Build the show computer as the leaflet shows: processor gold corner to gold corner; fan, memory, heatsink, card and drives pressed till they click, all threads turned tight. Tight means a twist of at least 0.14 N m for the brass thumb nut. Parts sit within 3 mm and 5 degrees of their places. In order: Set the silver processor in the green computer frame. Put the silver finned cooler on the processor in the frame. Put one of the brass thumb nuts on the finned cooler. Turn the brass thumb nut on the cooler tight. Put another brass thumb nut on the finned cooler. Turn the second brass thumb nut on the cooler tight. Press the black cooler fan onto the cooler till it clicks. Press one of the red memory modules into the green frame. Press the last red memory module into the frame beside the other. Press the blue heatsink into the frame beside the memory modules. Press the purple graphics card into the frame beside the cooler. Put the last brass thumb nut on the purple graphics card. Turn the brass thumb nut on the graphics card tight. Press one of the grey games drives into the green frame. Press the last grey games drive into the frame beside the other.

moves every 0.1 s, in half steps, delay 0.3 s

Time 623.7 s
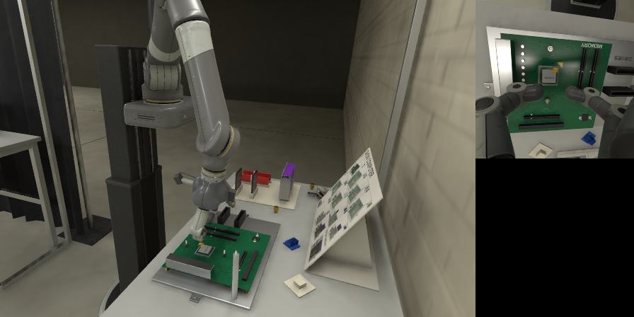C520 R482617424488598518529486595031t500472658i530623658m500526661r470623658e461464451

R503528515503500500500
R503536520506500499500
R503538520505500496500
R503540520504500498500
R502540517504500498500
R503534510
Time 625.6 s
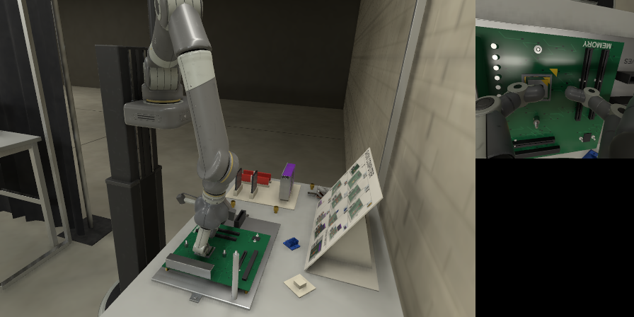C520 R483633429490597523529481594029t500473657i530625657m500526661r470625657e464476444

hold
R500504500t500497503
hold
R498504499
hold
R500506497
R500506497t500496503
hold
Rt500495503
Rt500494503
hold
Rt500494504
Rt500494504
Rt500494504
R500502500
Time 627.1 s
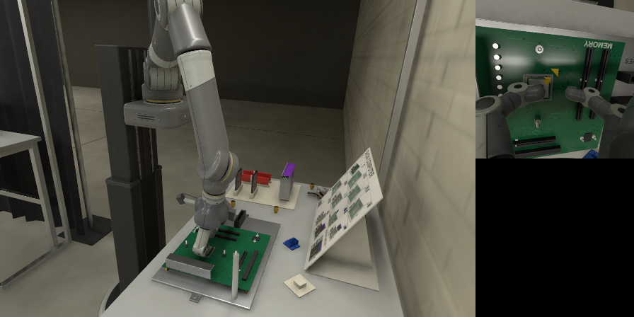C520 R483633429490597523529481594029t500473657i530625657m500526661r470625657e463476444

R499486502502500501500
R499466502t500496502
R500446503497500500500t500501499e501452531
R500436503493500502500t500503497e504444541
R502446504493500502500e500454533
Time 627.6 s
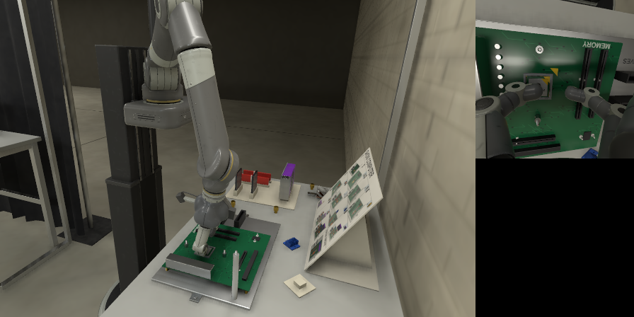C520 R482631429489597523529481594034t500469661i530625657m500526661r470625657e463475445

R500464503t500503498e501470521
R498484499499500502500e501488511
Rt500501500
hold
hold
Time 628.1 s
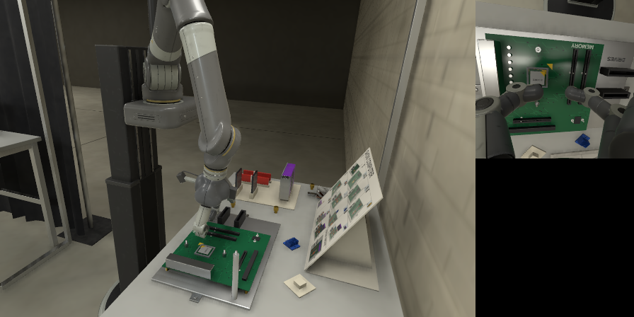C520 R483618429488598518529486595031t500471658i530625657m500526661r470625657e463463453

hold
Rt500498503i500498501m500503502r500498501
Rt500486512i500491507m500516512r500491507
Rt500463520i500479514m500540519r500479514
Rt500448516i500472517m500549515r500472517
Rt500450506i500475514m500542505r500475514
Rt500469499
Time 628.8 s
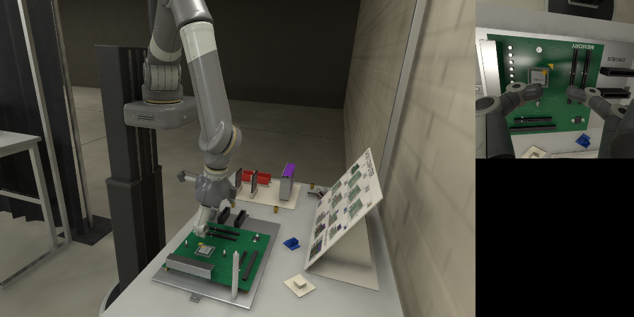C520 R483618429488598518529486595039t500468662i530621659m500530665r470621659e463463453

Rt500485496m500513498
Rt500495498m500508499
Rm500505499
R502484501t500506499i500491500m500491499r500491500
R503458502t500512500i500488500m500488500r500488500
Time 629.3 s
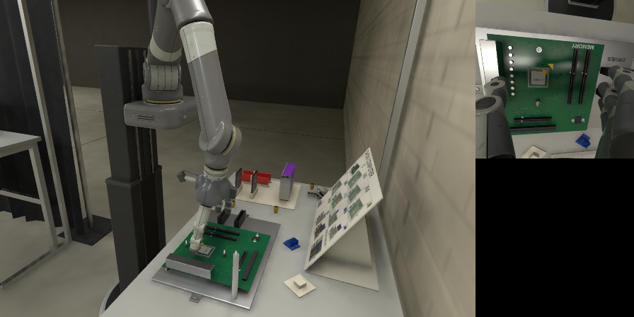C520 R483618429488598518529486595152t500410677i530591678m500586679r470591678e463463453

R505430506497502498500t500511500i500489500m500489500r500489500
R512406514491506495500t500509500i500489500m500489500r500489500
R524392524486510492500t500507500i500489500m500489500r500489500
R536392535481514488500t500507500i500489500m500489500r500489500
R544398544477520484500t500507500i500489500m500489500r500489500
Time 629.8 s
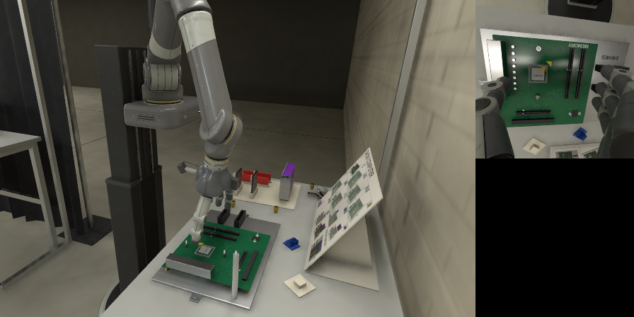C520 R483609430489598517530487595137t500419676i530579678m500578678r470579678e461456458

R554404552475524480500t500507499i500489500m500489500r500489500
R562414561477526477500t500507499i500490500m500491500r500490500
R571426568481528473500t500508499i500496500m500496500r500496500
R576440572485530471500t500509500i500497500m500497500r500497500
R581450572492532471500t500504500i500499500m500500499r500499500
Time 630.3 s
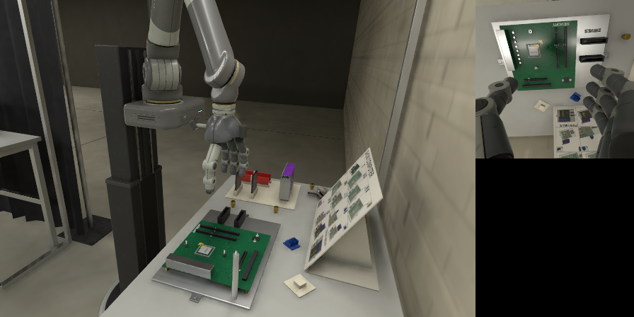C520 R494580439503600497544501590109t500429677i530562678m500561678r470562678e452433487

R585458576501534473500t500504501i500495500m500496500r500495500
R588468579508532473500t500502500i500499500m500499500r500499500
R590478580512532471500t500505500i500499500m500498500r500499500
R592486581515532471500t500514500i500494500m500494500r500494500
R588494576516530472500t500502500i500500499m500499500r500500499
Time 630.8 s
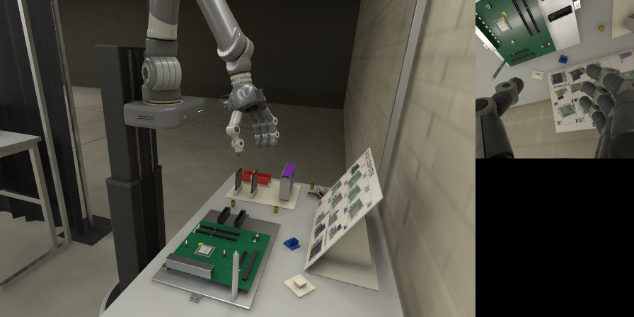C520 R516563459525595481569497572096t500437676i530556678m500556678r470556678e445425512

R580504570518526473500t500500499i500502500m500502500r500502500
R574508565518522476500
R572514563520522480500t500499500
R575520566521524483500
R580526570524524486500
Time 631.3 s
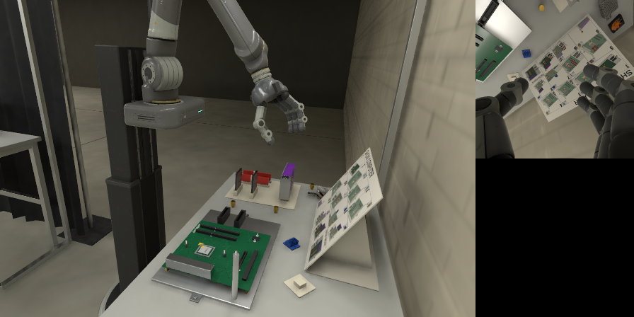C520 R541560480543589483583469547086t500444676i530554678m500553678r470554678e449425515

R590536577529526489500
R589546574530528500500
R586554572529528512500
R585560570526526522500
R581568565523524533500
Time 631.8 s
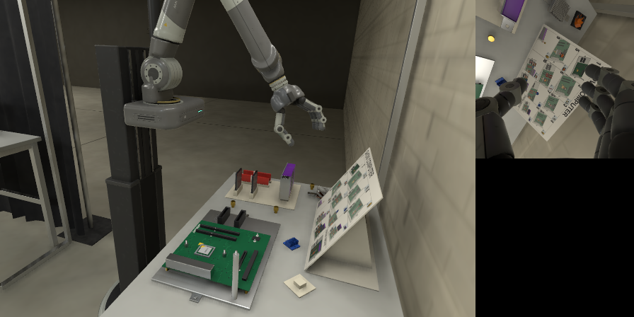C520 R562565498552585490585450518089t500443676i530555678m500555678r470555678e466430517

R573576556517524536500
R562580548512522534500
R553584543507518531500
R543594539504514528500
R537602531500514526500e579614513
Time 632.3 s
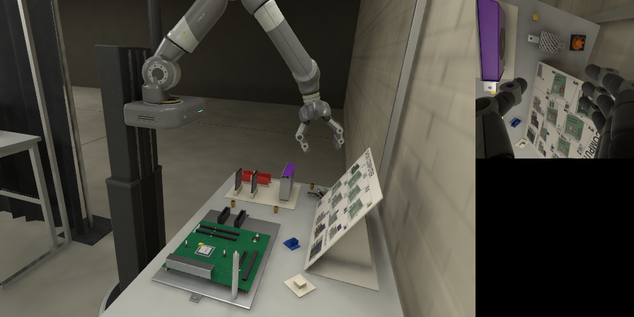C520 R585584517528596500595472484089t500443676i530555678m500555678r470556678e495448525

R528600522499510517500
R517588511501506508500
R506570505500502503500
R503550502
R502526501
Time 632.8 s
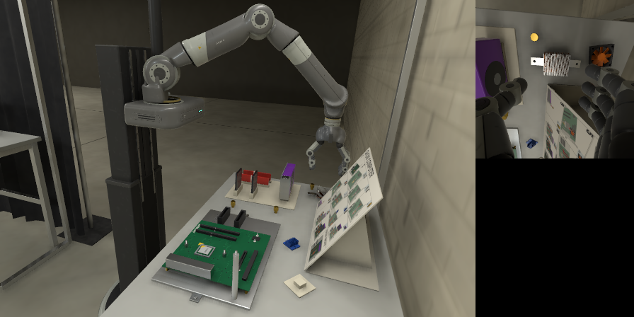C520 R596610526502600500595499470089t500443676i530555678m500555678r470556678e518478531

R500508500
hold
R500498500500500500500
hold
hold
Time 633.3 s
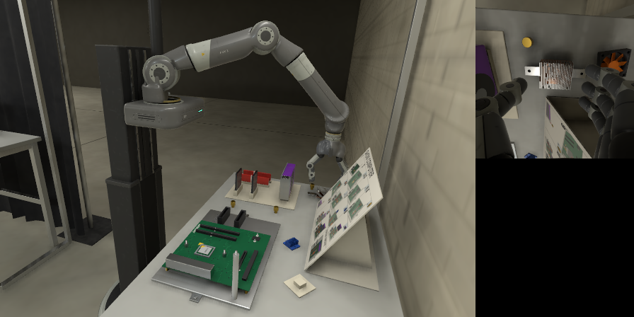C520 R597622527500600500595500469089t500443676i530555678m500555678r470556678e522488532

R500514497t500504500i500496500m500496500r500496500
R501530496i500495500m500495500r500495500
R502542497t500504500m500495500
R503544500t500504500i500495500m500496500r500495500
R500534500t500502500i500499500m500499500r500499500
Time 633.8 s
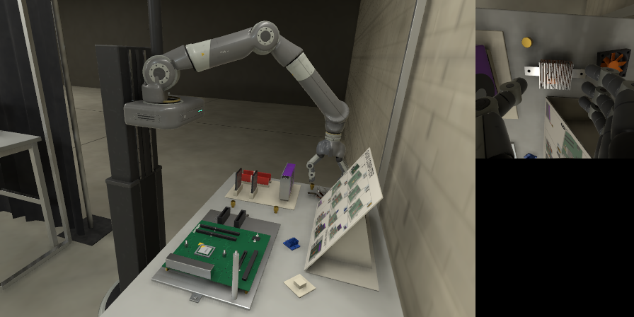C520 R597623527500600500595500469088t500443676i530555678m500555678r470555678e523489531

R500524500t500510499i500495500m500495500r500495500
R500512500t500503500i500498500m500498500r500498500
Rt500511499i500493500m500493500r500493500
Rt500498500i500501500m500501500r500501500
Rr500501500
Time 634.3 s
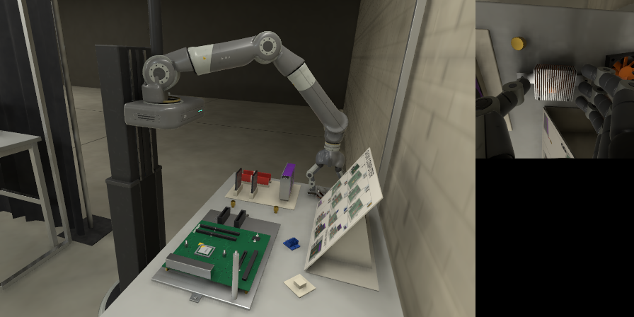C520 R597633527500600500595501469077t500449676i530549678m500549678r470549678e525496531

Rt500495500i500503500m500503500
Rt500505500i500495500m500495500r500495500
Rt500505500i500489500m500489500r500490500
Ri500495500m500495500r500495500
Rt500505500i500495500m500495500r500495500
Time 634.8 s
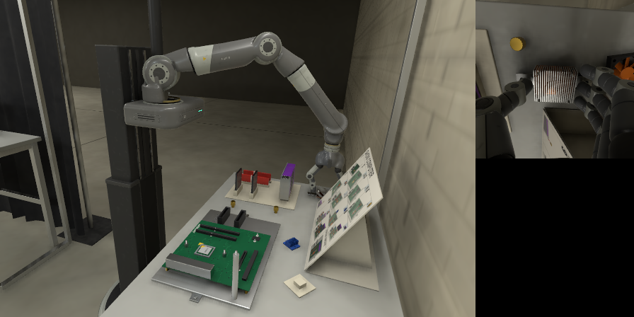C520 R597633527500600500595500469073t500451676i530548678m500548678r470547678e525497531

Rt500506499i500498499m500499499r500498499
Rt500515498i500493499m500493499r500493499
Rt500524495i500489498m500489498r500489498
Rt500525494i500487498m500487498r500487498
Rt500526493i500485497m500486497r500486497
Rr500485497
hold
Rt500525494m500486498
hold
R500494500
R500476500
R500452500
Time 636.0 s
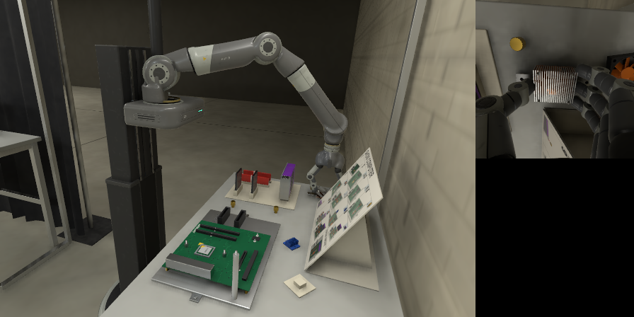C520 R597633527500600500595500469060t500457676i530541678m500541678r470540678e525497531

R498422499
R497398498498502499500
R493382492499502494500
R483382487501500488500
R466402472500500480500
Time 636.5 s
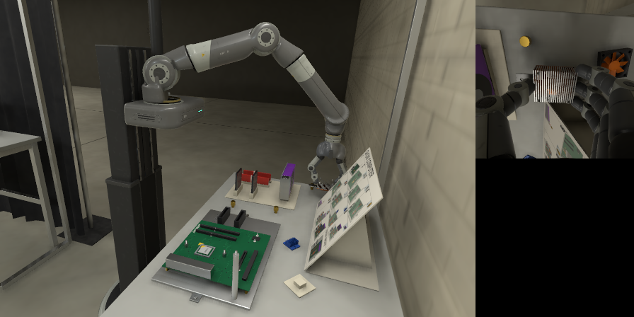C520 R597621527500600500595500469060t500457676i530541678m500541678r470540678e523489531

R454428462499500472500
R449446458497500468500
R441460452497500465500
R433470446495502464500
R425480434491502465500
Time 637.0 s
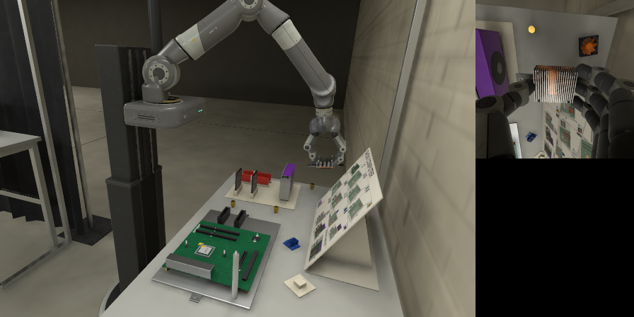C520 R589595520520598500593481469060t500457676i530541678m500541678r470540678e508460528

R413488426489502469500
R406498419487502477500
R405504417487502490500
R408512416489502501500
R410518417490504510500
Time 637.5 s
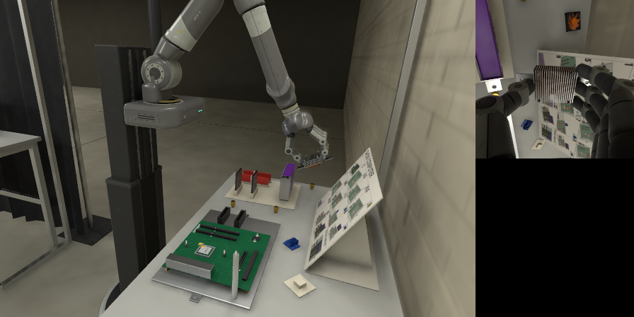C520 R569589503550586492581450470060t500457676i530541678m500541678r470540678e489443516

R410520417492504514500
R411524416494504518500
R411528416494504521500
R411530419496504522500
R411532419497504520500
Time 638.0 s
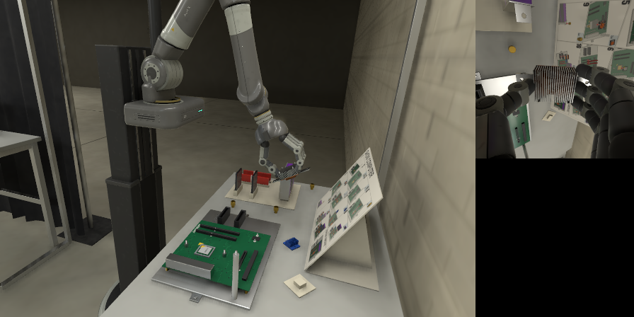C520 R543593480546587482583451473060t500457676i530541678m500541678r470540678e481439505

R411532416497504518500
R410534417497502518500
R411536419499502517500
R413538420503502520500
R414540418507502521500
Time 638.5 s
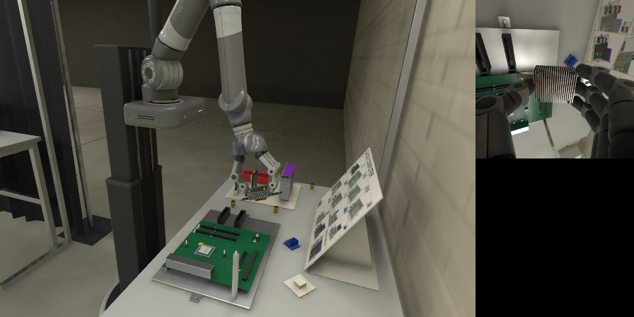C520 R518602457529593478590466472060t500457676i530541678m500541678r470540678e479442492

R422538424511502519500
R432532435514502518500
R438528442515500517500
R446526448517500513500
R454524455517500511500
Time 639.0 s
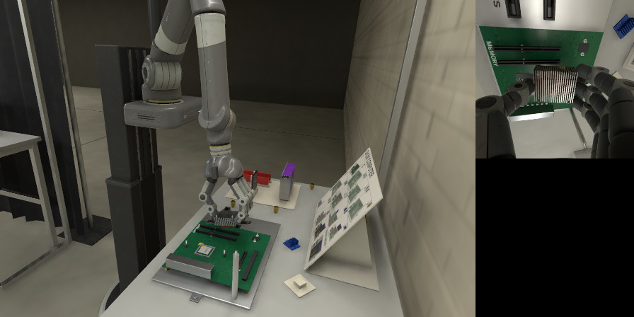C520 R494613436512598485594484469060t500457676i530541678m500541678r470540678e472450471

R466518466514500508500
R479510478509502505500
R492504491
R496500499500500500500
R500498500
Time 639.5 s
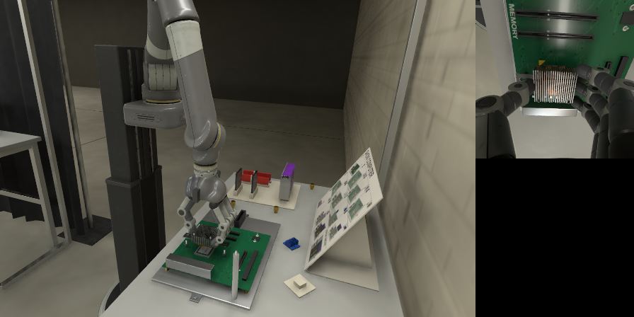C520 R481620424501600500595499468060t500457676i530541678m500541678r470540678e456459453

hold
hold
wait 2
R504500498503500500500
R504504498
R503508500503498500500
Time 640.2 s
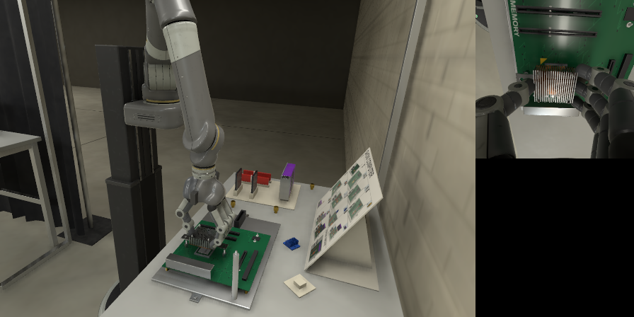C520 R481620423500600500595500468060t500457676i530541678m500541678r470540678e454460452

R502510501
R500510500
R500510500
R500508500
R500508500
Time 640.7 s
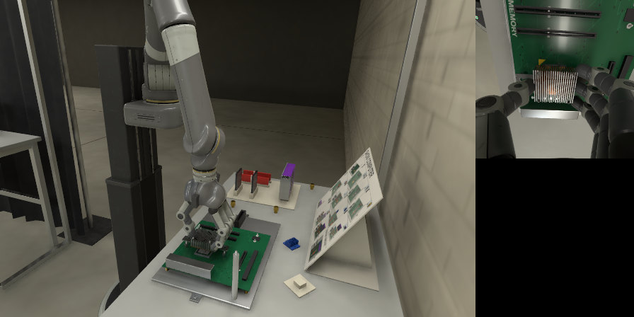C520 R481622423501600502595500469060t500457676i530541678m500541678r470540678e453462450

R500508500
R500510500
R500510500
R500498500
hold
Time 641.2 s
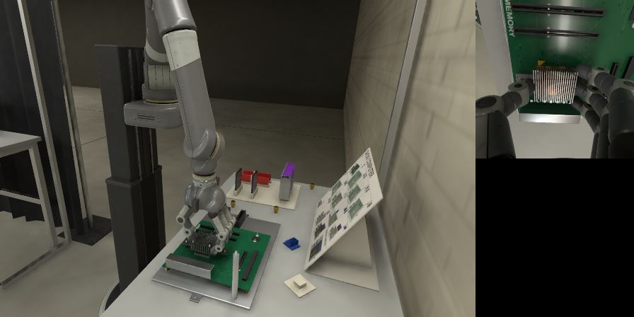C520 R481625423501600502595500469060t500457676i530541678m500541678r470540678e455465448

hold
hold
hold
hold
R499500502t500523495i500487498m500487498r500487498
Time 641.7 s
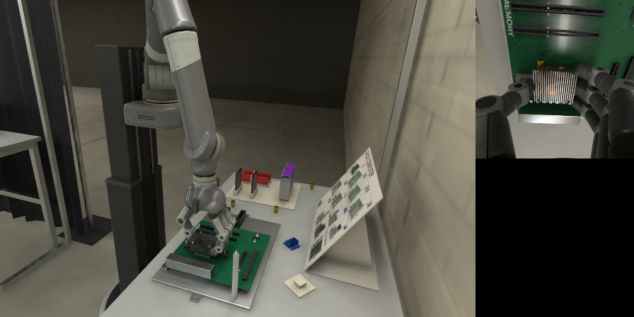C520 R481625423501600502595500469060t500457676i530541678m500541678r470540678e455465448

Rt500510498i500494499m500494499r500494499
Rt500499500i500501500m500501500r500501500
Rt500498500i500502500m500502500r500502500
Rt500498500i500503500m500503500r500503500
Rt500497500i500504500m500504500r500504500
Rt500494500i500505500m500505500r500506500
Rt500495500r500504500
Rt500497500
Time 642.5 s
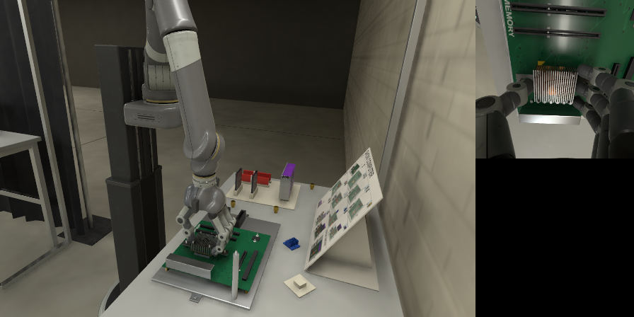C520 R481625423501600502595500469066t500455676i530543678m500543678r470543678e455465448

Rr500501500
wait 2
R500488500
R500474500
R500472500
R502478501
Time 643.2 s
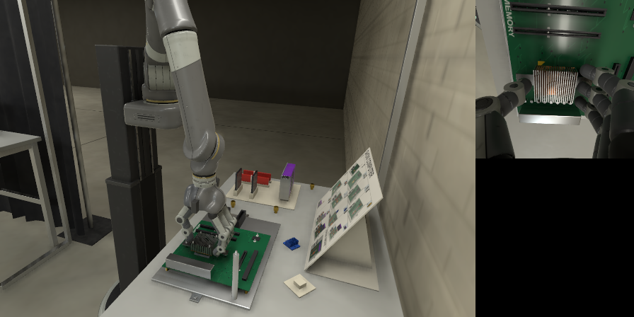C520 R481625423501600502595500469074t500450676i530547678m500547678r470548678e455465448

R500488500
R500496500
hold
hold
hold
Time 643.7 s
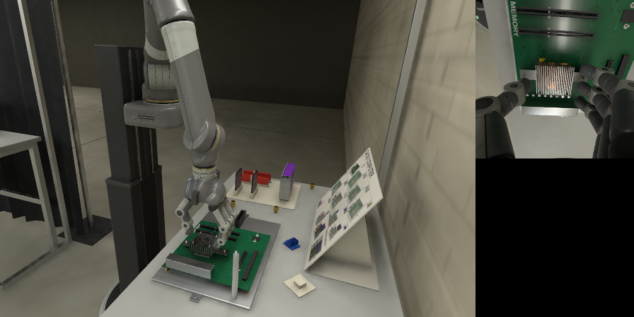C520 R481620423501600502595500469074t500450676i530548678m500548678r470548678e453461451

Rt500497501i500505501m500503501r500505501
Rt500487504i500518501m500513503r500518501
Rt500476504i500549495m500528503r500549495
Rt500467501i500562485m500535500r500561485
Rt500471498i500549482m500529497r500549483
Ri500524487r500526486
Rt500488496i500513490r500512491
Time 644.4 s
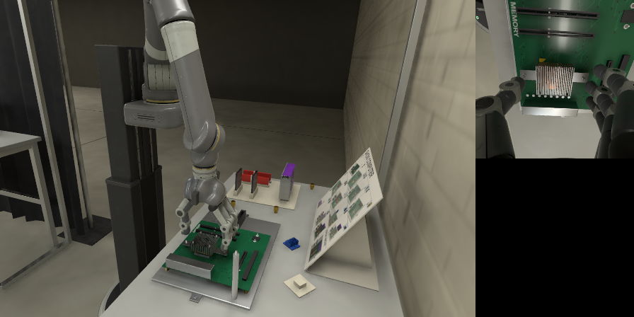C520 R481620423501600502595500469111t500434680i530581678m500568682r470581678e453461451

Rt500495498i500508494r500509493
Ri500506495
R503496502498506499500t500507500i500504497m500492500
R510490510494512498500t500511500m500489500
R520488520491522495500t500511499m500490499
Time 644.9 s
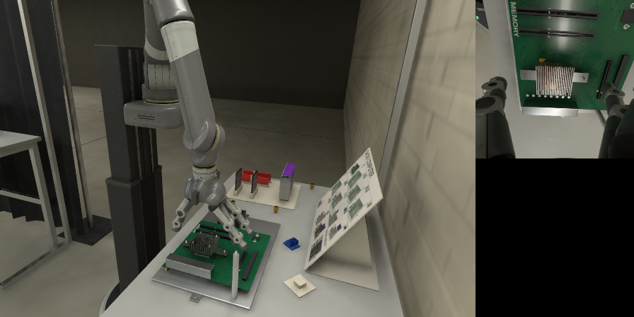C520 R481620423501600502595500469152t500409676i530622659m500590678r470624658e453461451

R531490532486534492500t500509499m500490499
R538494542484546488500t500507499m500490499
R542496553487554485500t500506500m500488500
R542498557491558483500t500506500m500488500
R538500559496560482500t500507500m500487500
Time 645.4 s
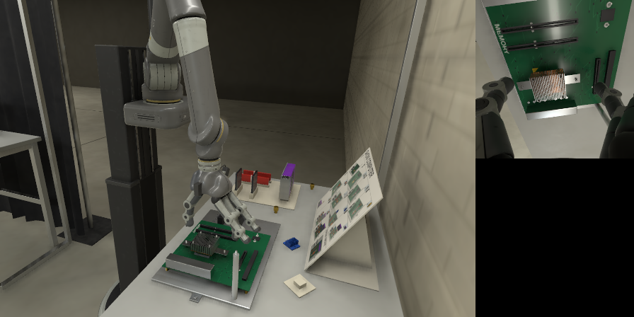C520 R487618428505600493586492449129t500422676i530625657m500574678r470625657e460456457

R534502564502560484500t500508500m500488500
R530504566508560486500t500508499m500488500
R529504568511560489500t500509499m500488500
R525504570516560492500t500509500m500488500
R519506573520560497500t500509500m500488500
